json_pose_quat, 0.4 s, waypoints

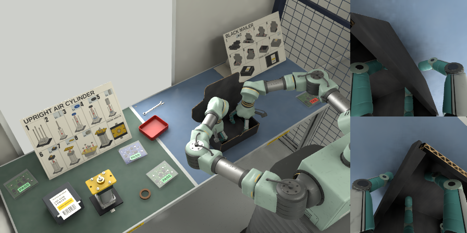R 561 -75 18, 0 2 -100, -6 100 2, 74, tips 0 -45 147, 40 24 147, -38 22 147. L 571 110 15, 7 0 -100, -4 100 0, 50, tips 0 30 133, 30 -18 133, -30 -17 133. Base. Camera -205 805 1318, 56 -35 -75, -52 -86 2
{"right": {"position": [0.561, -0.075, 0.018], "rotation": [0.001, 0.030, -1.000, -0.008], "gripper": 0.074, "thumb": [0.000, -0.045, 0.147], "index": [0.040, 0.024, 0.147], "middle": [-0.038, 0.022, 0.147]}, "left": {"position": [0.571, 0.110, 0.015], "rotation": [0.036, -0.022, 0.999, -0.001], "gripper": 0.050, "thumb": [0.000, 0.030, 0.133], "index": [0.030, -0.018, 0.133], "middle": [-0.030, -0.017, 0.133]}, "base": [0.000, 0.000, 0.000]}

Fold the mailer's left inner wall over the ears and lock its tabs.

{"right": {"position": [0.559, -0.079, 0.005], "rotation": [-0.002, 0.037, -0.999, 0.004], "index": [0.038, 0.012, 0.147], "middle": [-0.039, 0.028, 0.148]}, "left": {"position": [0.573, 0.110, 0.008], "rotation": [0.036, -0.022, 0.999, 0.000], "gripper": 0.046, "thumb": [0.000, 0.031, 0.133], "index": [0.031, -0.014, 0.133], "middle": [-0.025, -0.014, 0.132]}}
